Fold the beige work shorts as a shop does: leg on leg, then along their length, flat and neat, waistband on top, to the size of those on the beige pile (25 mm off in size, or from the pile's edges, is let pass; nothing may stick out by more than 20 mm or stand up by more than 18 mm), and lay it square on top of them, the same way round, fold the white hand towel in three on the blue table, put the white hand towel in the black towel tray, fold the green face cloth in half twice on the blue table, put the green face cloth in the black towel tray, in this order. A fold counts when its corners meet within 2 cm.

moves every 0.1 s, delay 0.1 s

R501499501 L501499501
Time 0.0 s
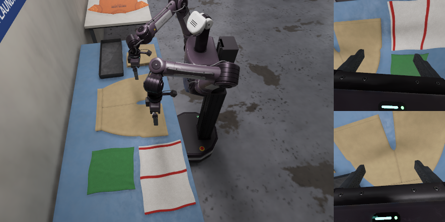C553 R451707484500600500501500400110e515624541 L485699394500600500501500400110e560633398

R501497501 L501496501
R501490501e499492499 L501490501e498491500
R501481502e499483499 L501482501e499482499
R502476501e499479499 L502476501e498477500
R502476501e499480499 L502475502e498477502
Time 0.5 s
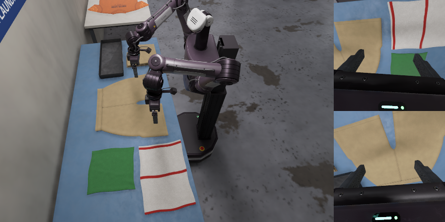C553 R451701484500600500501500400110e515620541 L484693394500600500501500400110e560629398

R501476501e500480498 L501476502e498478501
R501479501e499480498 L501479501e498480499
R501485501e496481499 L501485501e498482496
Re496489499 L501493501e498490496
hold
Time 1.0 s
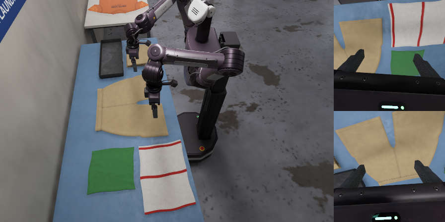C553 R451690484500600500501500400110e515609541 L485683394500600500501500400110e560618398

hold
hold
hold
hold
B500504497
R501499501 B499511493
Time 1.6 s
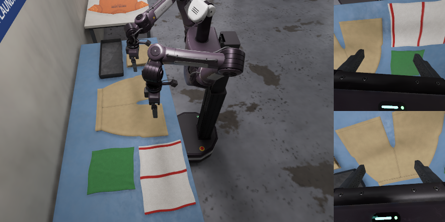C553 R451691484500600500501500400110e515608541 L485683394500600500501500400110e560617398

B498519488
B497527484
B497534480
B497540476
B497545472
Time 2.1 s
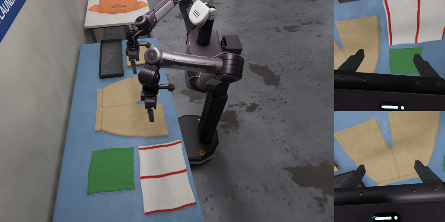C553 R452691478500600500496500400110e518608531 L481683387500600500496500400110e557617386

B496550469
B496553467
B496555467
B497556466
B497556466
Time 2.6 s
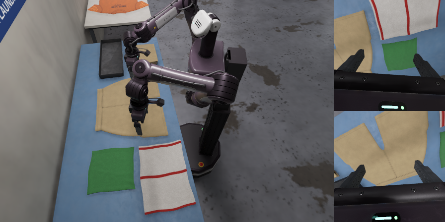C553 R452691463500600500484500401110e524608508 L470683369500600500484500401110e545617360

B496554467
B496551468
B496548470
B497544473
B497538477
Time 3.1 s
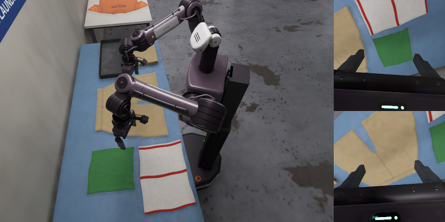C553 R449691447500600500472500404110e527608484 L456683352500600500472500404110e529617334

B497532480
B498525485
B499517489
B499509494
hold
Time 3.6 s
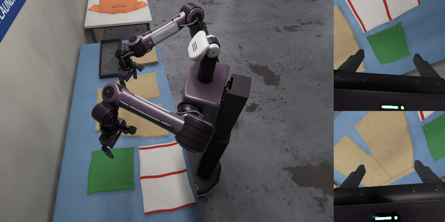C553 R447691439500600500465500406110e527608470 L447683343500600500465500406110e519617320

hold
hold
hold
hold
hold
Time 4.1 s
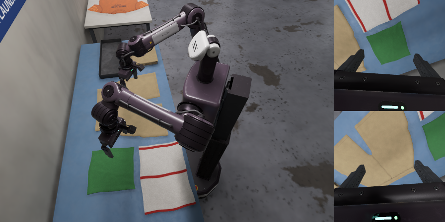C553 R448690439500600500465500406110e528608469 L447683344500600500465500406110e519617319

L501500501500501500500
R502499502 L499502501500502501500
L495505500500504502500
L492508499501506503500
L488511499502507503500e490510489
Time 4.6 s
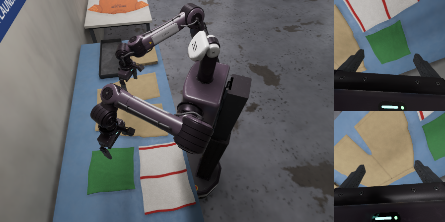C553 R447690439500600500465500406110e527608469 L445684343499600500462500407110e518618318

L485514500502508504500e487512487
L483517501502510505500e487514486
L481519503502511506500e487516484
L478521505503512508500e485520483
L475523507504512509500e484523483
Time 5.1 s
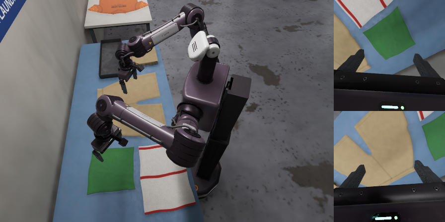C553 R447691439500600500465500406110e527608469 L437692343493600504449500414110e512625311

L473524511504513510500e483526483
L471526515505513511500e482529483
L470527519505512512500e481532483
L469527523506512514500e481535484
L469526528507511515500e481539486
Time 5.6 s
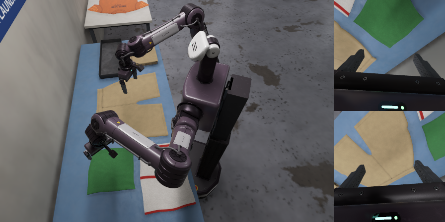C553 R447690439500600500465500406110e528608469 L420708350476595517428495430110e503640302

L469524532507509516500e480543488
L470523535507508517500e481546490
L472521538508506517500e482546494
L474518541509504517500e482550498
L477515542509502516500
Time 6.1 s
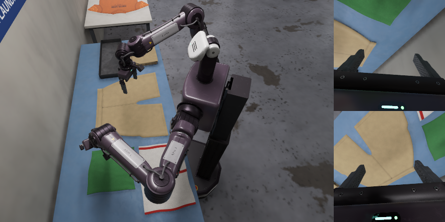C553 R447690439500600500465500406110e528608469 L404721365456583534421482442110e492663296

L480512543509499516500
L483510542509497514500
L486507541509495513500
L489507539508493511500
L493506536508491509500
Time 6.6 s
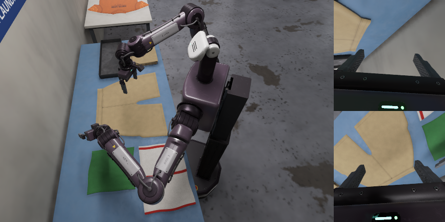C553 R447690439500600500465500406110e528608469 L391729390434559546429470436110e485691300

L497505534508489507500e494549525
L500505530507488504500e496549529
L501504526506487501500e497545531
L500503519505485499500e498540533
L498502512505483497500e499536534
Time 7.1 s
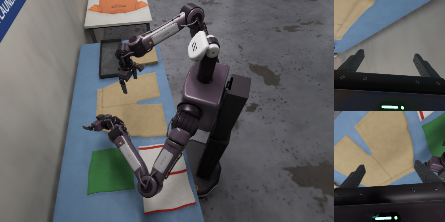C553 R447690439500600500465500406110e528608469 L388732406421547539445473421110e481717313

L497502504505481495500e499532535
L497504497504479493500e499528536
L498506492504479490500e499523537
L502510490504479487500e498518536
L506512490504480485500
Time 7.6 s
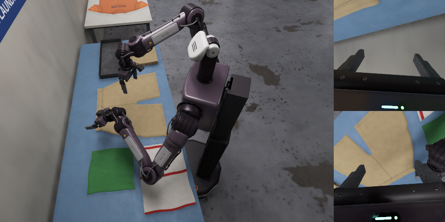C553 R447690439500600500465500406110e528608469 L386735409417555511478486403110e482734333

L510514493504483483500
L512514495504485483500
L516514499503488483500e497506527
L518513502503490484500
L519511505504492485500
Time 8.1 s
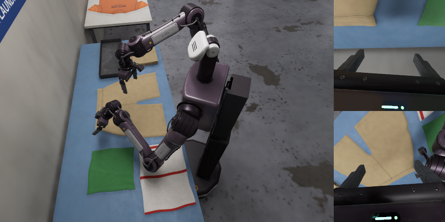C553 R447691439500600500465500406110e528608469 L392743405438578493506496400110e481740350

L518509506504493487500
L516507506503495489500e498501516
L513505506502496491500e497499512
L511503506502498493500e498499510
L507502504501499495500
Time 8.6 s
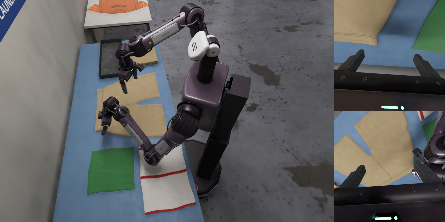C553 R447691439500600500465500406110e528608469 L400748408457590492517500401110e482742359

L504500502
hold
hold
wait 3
L502499501
hold
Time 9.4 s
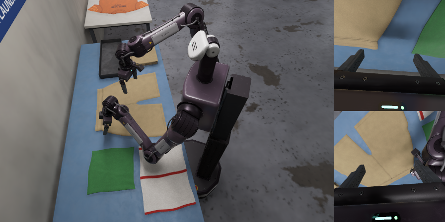C553 R447691439500600500465500406110e528608469 L402749409463593493518500402110e481741361

hold
L502499500
hold
R502500501500501500500
R505503501500505500500 L500499502
R507507502500510500497 L499500503501500499497
R508510502500512500500 L499500503
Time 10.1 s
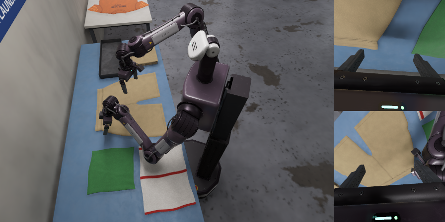C553 R448691439500600500462500408110e528608469 L402749409463593493518500402110e481741361

R509510502500513500500 L498501503500500499495
R510510501500513501500 L498501503500500499500
R510511501500514501500 L498501503500500499500
R510511501500515500496e493505512 L498501503500500499500
R510512501500515500493e489507515 L498501504500500498495
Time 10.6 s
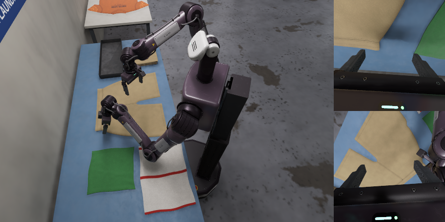C553 R452697439500600500440500420107e527608474 L400750411466594494518500402105e480741363

R510513501500515500500e488508517 L498501504
R510513501500516500500e488508516 L497501503501500499500
R511513500500516500500e490507514 L497501503501500499500
R511513500500516500495 L498501504500500499495
R511514500500517500500 L498502504500500499500
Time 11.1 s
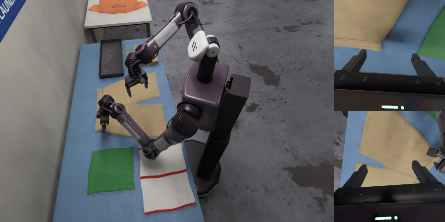C553 R457705440500600500419500442100e522612483 L398751413468595495518500402100e479740366

R511514500500517500500 L497502504501500498500
R511514499500517500500 L497502503
R511514499499518500496 L497502503500500499496
R512515499499518500500 L497502504500500498500
R512515499500518500497 L497502504500500498497
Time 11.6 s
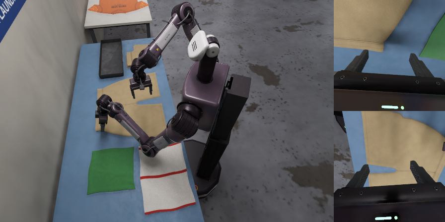C553 R462713439500600500404500472091e519615488 L396753414471596495518500402091e478739369

R511515499500518500500 L497502503500500498500
R511515498500518500497 L497502503501500499497
R512515498500518500500 L498502504501500499500
R512515497500518501497 L498502504500500498497
R511514495500518501500 L497502503500500498500
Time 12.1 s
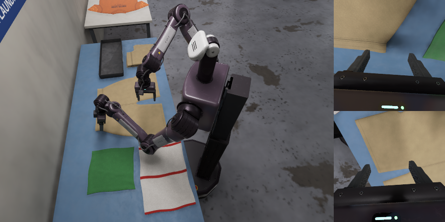C553 R468722438500600500400500507085e514620493 L394755416475597496518501402085e476738373

R511514494500518500500 L497502503501500498500
R511515493500518500500 L497502503501500498500
R512515493500518500495e490508498 L497503503500500498495
R512515493500518500500e491508497 L497503503500500498500
R512515492500518500500 L497502503
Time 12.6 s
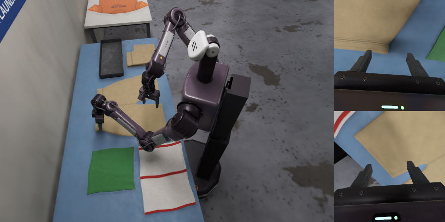C553 R473729435500600500407500538077e509625493 L392756418479598497518501402078e475736376

R512515492500517500500 L497502503500500498500
R511515491500517500495 L497503503501500498495
R511516491500517500500 L496503504501500498500
R512517491500517500497 L496503504500500498497
R512517491500516500500 L497503503
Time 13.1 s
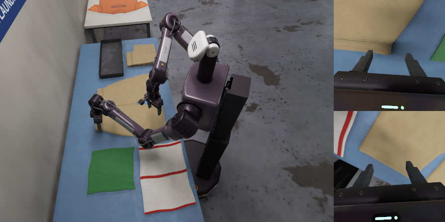C553 R479739430500600500427500569072e502631491 L389759420483599497518501402072e473734379

R512518491499516500495 L497504503500500499495
R512519490500515501500 L497503504501500498500
R511520489500515501495 L496504505501500498495
R511521488500515500500 L496505504501500498500
R511522488500514500495 L496504504500500498495
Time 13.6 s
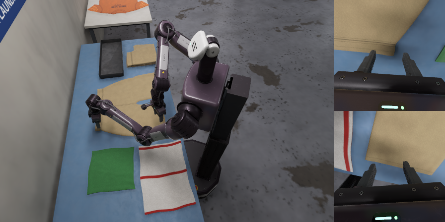C553 R485748425500600500449500586059e495639486 L387761422486599498518500402060e471732383

R511522488500513500500 L496504505500500498500
R511521487499513500496e490516485 L497504505501500498496
R510521488499513501500 L497504505501500498500
R510519489500511501500 L497504504
R507511493500506500500
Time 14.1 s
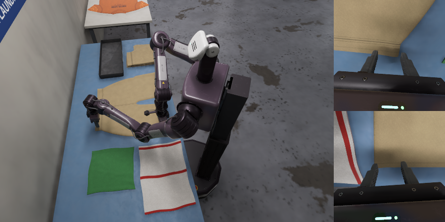C553 R490762417500600500476500597050e489649477 L384764424491600499518501402050e468728386

L501500501500500500500
R501500501
R501500501500500500500
hold
hold
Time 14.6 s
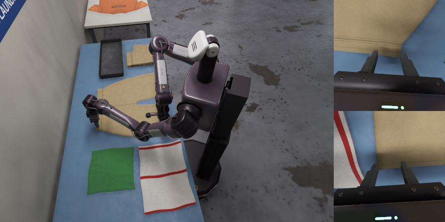C553 R492765416500600500482500598050e487651475 L383765425492600499518501402050e468727387

R502502501 L501502500
R502506501 L500506500
R502509501 L500509500500500499500
R502511501 L501510500
R502512501 L501510500
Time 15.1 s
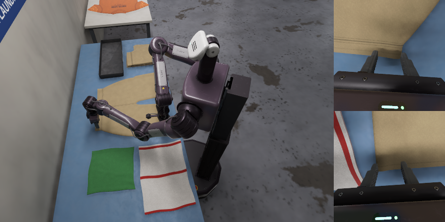C553 R492768416500600500481500598050e487653474 L382768425493600499519500402050e468727387

R502511501 L501510499499500500500
R502509501 L500509500
R502508501 L500507500500500499500
hold
hold
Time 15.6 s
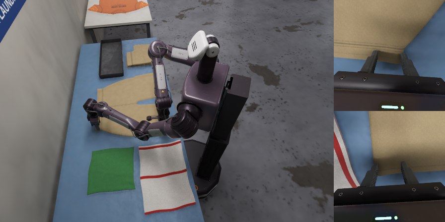C553 R493774416500600500481500598050e486657473 L382773425494600498518500402050e468727387

hold
L502499500
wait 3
R502499501
hold
hold
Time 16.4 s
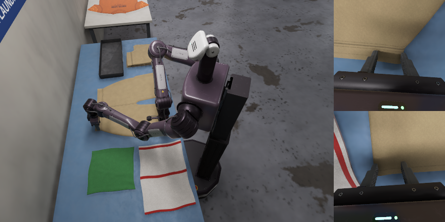C553 R493774416500600500482500598050e486657473 L382774425494600499518500402050e468727388

hold
R501500500
R501501500 L501500500
L501501500
L501501501
R501501501
L502500500
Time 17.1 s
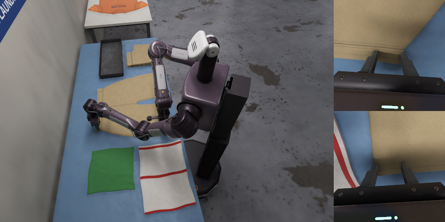C553 R493774416500600500481500598050e486657473 L382774425494600499518500402050e468727388

hold
L501501500
R501501500
L502500500
L502500500
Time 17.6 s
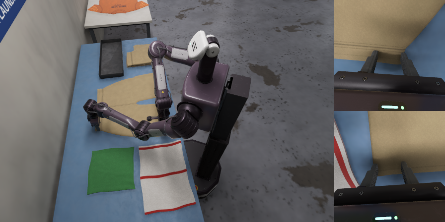C553 R493775416500600500481500598050e485658472 L382775425494600499518500402050e468727388

R502500501 L502501500
R502501501 L501501500
R501502500
R501502500 L501500500
R501502500 L501501500
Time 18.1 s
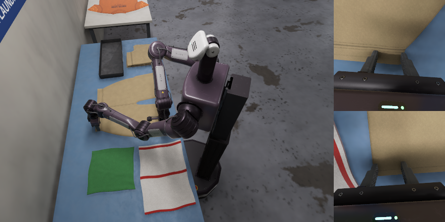C553 R493776416500600500482500598050e485658472 L382776425494600499518500402050e468727388

hold
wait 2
L501501500
R501501500
hold
hold
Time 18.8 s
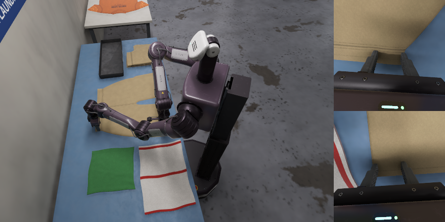C553 R493776416500600500482500598050e485659472 L382776425494600499518500402050e468727388

R501501500 L501502500
hold
R501502500
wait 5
R501502501500501500492 L501502500499500501492
R501502502 L501502501
R500501503500500500490 L501502502500500500490
R500502504 L501502503
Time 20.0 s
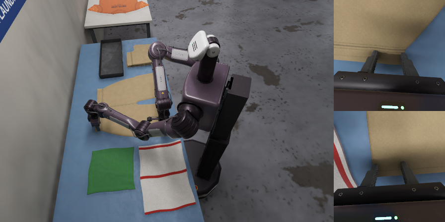C553 R493776416500600500482500598050e485659472 L382776425493600499518500402050e468727388

R500502504500500500490 L501502504
R501502504 L501502503499500500490
R501501504500500500490 L501502502499500500490
R501501504500500500490 L501502502
R501502503500500500497 L501502502500500500492
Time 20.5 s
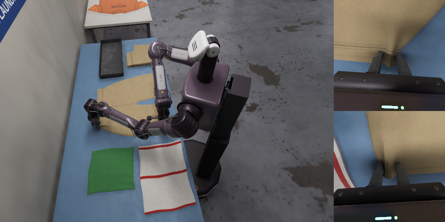C553 R492776418500600500482500598027e485659473 L382776427493600499518500402030e467726389

R501502503 L501502503
R501502504500500500494 L501503502500500500496
R501502504 L501503503
R501502504500500499495 L501502503499500500493
R501502505 L501502503
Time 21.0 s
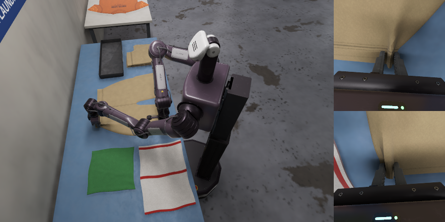C553 R492777419500600500482500598015e485659475 L381776428494600499518500402014e467725390

R501502504500500500495 L501503502500500500497
R501502504 L501503503
R501502504500500500494 L501502503500500501496
R501502505 L501503503
R501502505500500500494 L501503503
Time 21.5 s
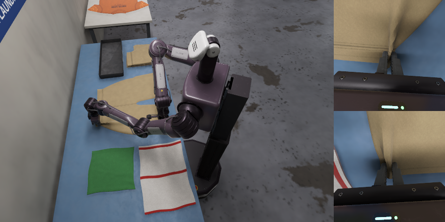C553 R492776420500600499482501598012e486658476 L381776429493600499518500402007e466724390

R501502505501500500494 L501503503
R501502504501500500494 L501503503
hold
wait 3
R502501503
hold
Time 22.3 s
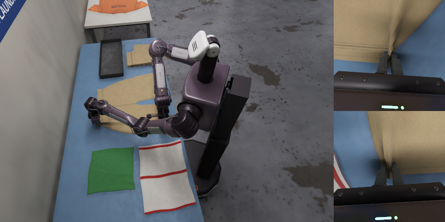C553 R492776421499600500482500598011e486658477 L381776430493600499518500402007e466723391

hold
R501501501 L501502500
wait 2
R501496502 L501500500
R501491502 L501497501499500501500
R501486502 L501494501499500502500
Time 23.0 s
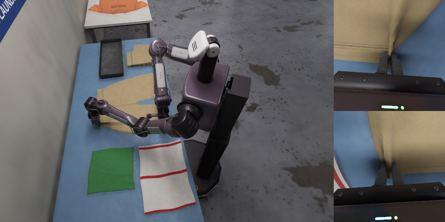C553 R492776422500600500482500598011e486657477 L381776430493600499518500402007e466723391

R501483503500499499500 L502491501
R501481503 L502489502500500502500
R501479504 L501488503500500503500
R501478505 L501487503499500503500
R500477506 L501486503499500503500
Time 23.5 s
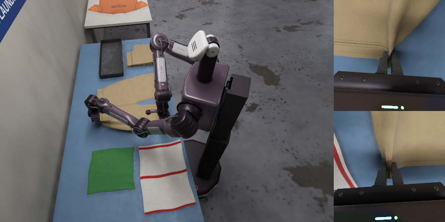C553 R491766423500600500481500598011e488651482 L381772431490599498518500402007e467724390

R499477507 L501486504499500503500
R499477507 L501487504500500503500
R499478508 L500486505500500503500
R499478509e512485513 L500487505499500503500
R499479510e513485514 L500487506499500503500
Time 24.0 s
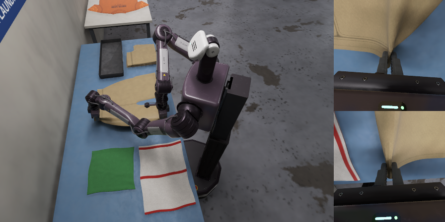C553 R490754427500600500481500598011e493643489 L381765433485599497518500402007e467724390

R499481510 L501488506499500503500
R500483510 L501489506500500503500
R499484509 L500491506500500502500
R499487508 L500492505500500502500
R500491507 L500493504
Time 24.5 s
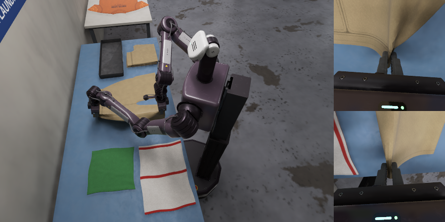C553 R489744432500600500481500598011e500637496 L380759437480598496518500402007e466723391

R500495503 L501496502500500501500
L501498500
R501499499
hold
hold
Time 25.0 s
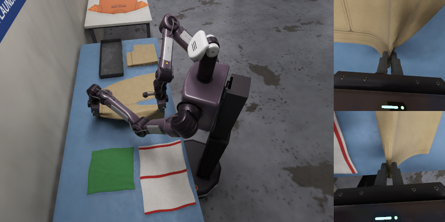C553 R489741434501600500481500598011e502635498 L380757438478598496518500402007e466723391

hold
hold
L501499500
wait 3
L502499498 B501498500
L502499495 B502496500
L502499494 B503495500
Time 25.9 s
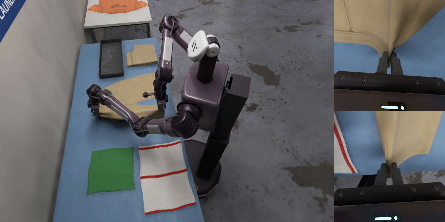C553 R489741435501600500481500598011e502635498 L380757438478598496518500402007e466723391

L502499493 B504494500
L503499490 B505492500
L503499488 B506491500
L504499488 B507490500
L504499487 B507489500
